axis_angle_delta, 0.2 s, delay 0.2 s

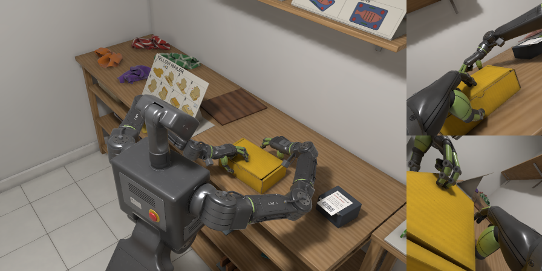R 617 -67 894, 17 42 -89, 9 89 44, 72, tips 15 3 124, 24 90 125, 6 90 125, -9 41 63, -22 39 57. L 452 -10 912, 35 -41 -84, -81 32 -49, 64, tips 15 -11 124, 24 -86 125, 7 -93 125, -10 -40 64, -22 -39 58. Base. Camera -588 -684 2022, 61 51 -61, 64 -77 0

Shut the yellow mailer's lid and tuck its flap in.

right position: 0.9 -1.0 4.9; rotation: -0.39 0.47 -0.79 1.2; gripper: 7.3; thumb: 0.0 0.1 0.1; index: 0.0 0.0 0.0; middle: 0.0 0.0 0.0; ring: -0.1 0.0 0.3; little: 0.1 0.0 0.2
left position: -0.5 0.1 0.8; rotation: -0.37 -0.76 0.53 1.8; gripper: 7.4; thumb: 0.0 0.9 0.0; index: 0.0 -0.6 0.0; middle: 0.0 0.3 0.1; ring: 0.0 0.0 0.2; little: 0.0 0.0 0.2
base: 0.0 0.0 0.0
